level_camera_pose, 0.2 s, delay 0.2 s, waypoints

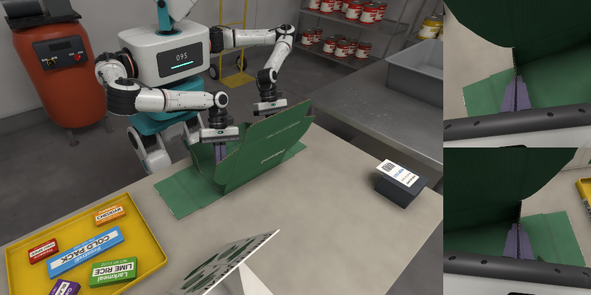R 5 673 637, 6 85 -53, -96 -9 -26, 2. L 217 670 813, 16 86 -49, -92 -6 -40, 2. Base. Camera 734, 1 65 76, 100 -1 0
R501668409506585447404491474002 L554668453516586451408494460002 B500500500

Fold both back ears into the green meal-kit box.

R497668407522589459415497447000 L554668452516588455411494455000 B499500500
